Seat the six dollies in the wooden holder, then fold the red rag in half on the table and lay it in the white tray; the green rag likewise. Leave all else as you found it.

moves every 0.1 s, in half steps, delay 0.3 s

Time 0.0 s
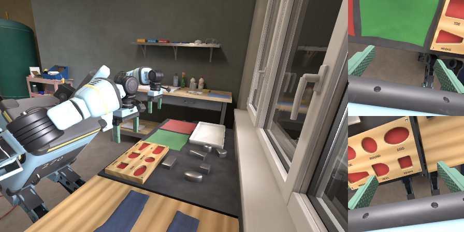C517 R457574413501600500461501408110e411547358 L475571509500600500462500408110e413530553

hold
R500496500 L500496500
R497484501e504498502 L497484501e505496509
R496470503e505490504 L497470501e507486512
R497458501e501476507 L497460501e506472512
R500452500498500499500e497468510 L497454501500500500500e505464507
R500446500e496462513 L500448500e503458504
R499454502e495462511 L500452500e501458503
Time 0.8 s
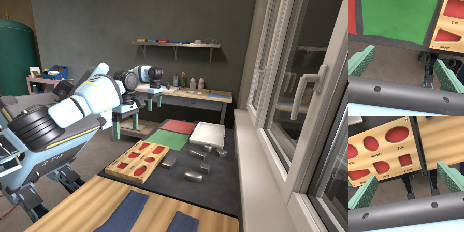C517 R456568414501600500461501408110e411544360 L475565509500600500462500408110e414527554

R500456500e494462508 L500456500e499458502
R501462498e493464505 L500462500e499460502
R500462500e494466504 L503462499e499460502
R502462501e495464506 L503460499e499460502
R502460501e495464506 L500460500e499460502
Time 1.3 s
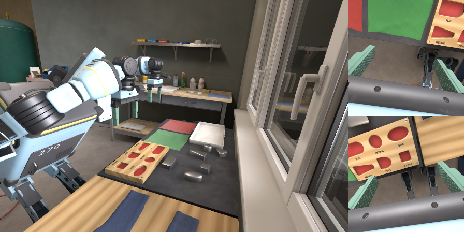C517 R456556414501600500462500408110e410536362 L474553509500600500462500408110e414517555

R500458500e495462506 L500460500e500460500
R500458500e495462506 L503458499e500460500
R503460499e495462506 L503460499e500460500
R503462499e495464506 L500460500e500460500
R503462499e496464505 L500460500e500462500
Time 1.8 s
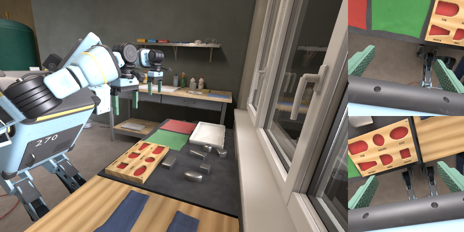C517 R456543413501600500461500408110e408523365 L475540509500600500462500408110e415504555

R500468500502500501500e496466503 L501466498e504464502
R500480500e498476499 L503480499e505474503
R503492499 Le505488503
hold
hold
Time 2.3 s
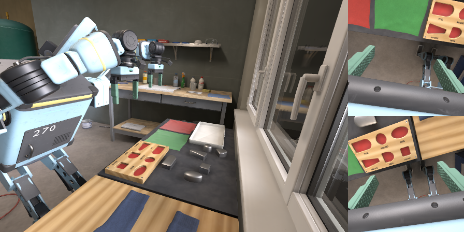C517 R457534413500600501462501408110e407514366 L475531509500600500462500408110e415494555

L500496500500500500500
hold
hold
L499500502
L499500506500496500500
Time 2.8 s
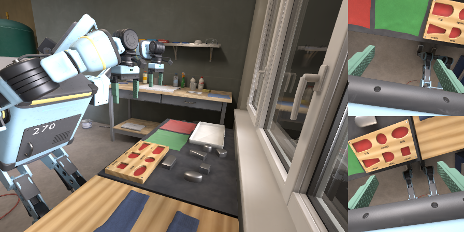C517 R457535413500600501462501408110e407514366 L475531509500600500462500408110e416494555

L502502514498492499500
L503504521496490498500
L503506530496486498500
L504508538496482498500e484514519
L504512542494480499500e482516523
L503514548494476499500e483522527
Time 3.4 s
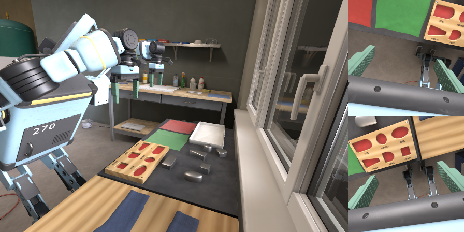C517 R457534413500600501462501408110e407514366 L476532511500600498466499406110e415496557

L504520553491474500500e481528531
L503526555491472500500e482534533
L503532555490470502500e484538534
L504538553489470504500e484542532
L504546551489470504500e487548532
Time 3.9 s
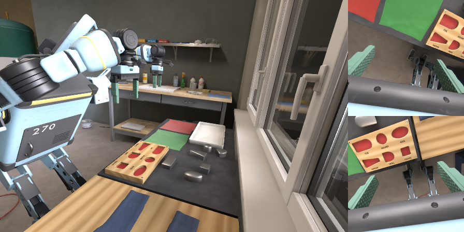C517 R457535413500600501462501408110e407514366 L477536525502600492489492401110e409503566

L504554546488470506500
L503560539488470507500
L506564529487470509500e497558525
L508568520489472510500e503564521
L510572507489474510500e510564516
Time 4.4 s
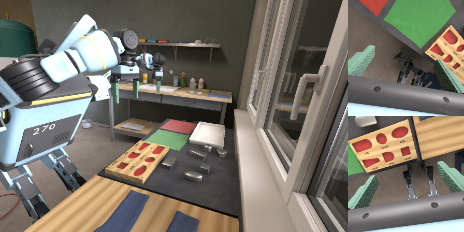C517 R457534413501600501462501408110e407514366 L478548539502598481518481403110e406517575

L512574497490478511500e517564510
L514574485491480514500e522560504
L517572473493482514500e529562499
L520570463494484513500e537556493
L521562452497488512500e538548490
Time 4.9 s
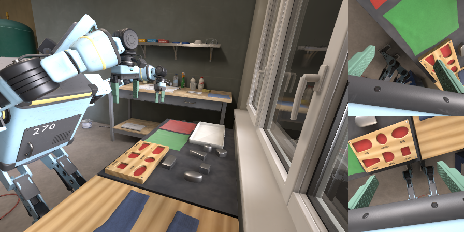C517 R457534413501600501462501408110e407514366 L480566542499596471541474412110e408531578

L520558445499490511500
L522550440502492510500
L522542435505492509500e551536473
L523536433505494507500e550520471
L522526435507496503500e548504470
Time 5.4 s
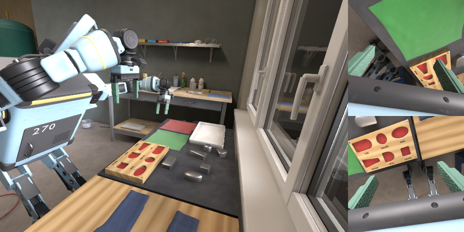C517 R457534413501600501462501408110e407514366 L486585530491594466556477421110e421548574

L521522437510498503500e547500467
L520514441513498502500e546496464
L520510445514496498500e541490466
L518504449515496496500e539484465
L517500455513498495500e537484464
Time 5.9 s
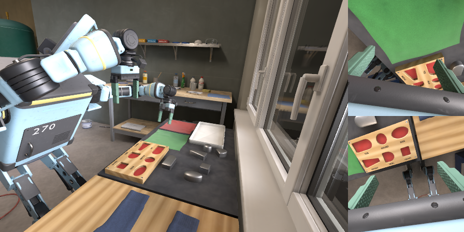C517 R457534413500600500462501408110e407514366 L492593512487595473561486422110e434550565

L516498461513498495500e531484468
L516496468514496494500e527476471
L516492472514496494500e521476475
L516490476512498493500e518480477
L513492482512498493500e518478477
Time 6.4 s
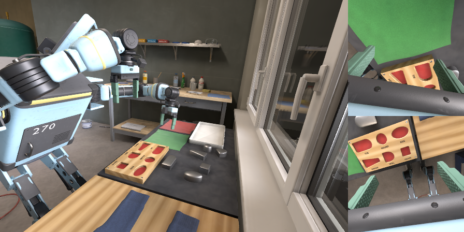C517 R457534413500600501462501408110e407514366 L497594500491599486563494422110e443545556

L511492485510498494500e515478483
L510490489507498495500e508482484
L508492493507498495500e509488486
L505494494506498496500e504490491
Le503492495
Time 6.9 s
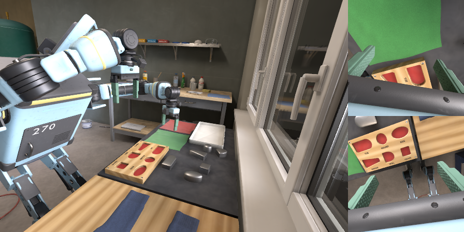C517 R457534413500600501462501408110e407514366 L500592494497600496565499424110e447540551

L501498498501500498500
hold
hold
hold
B500501499
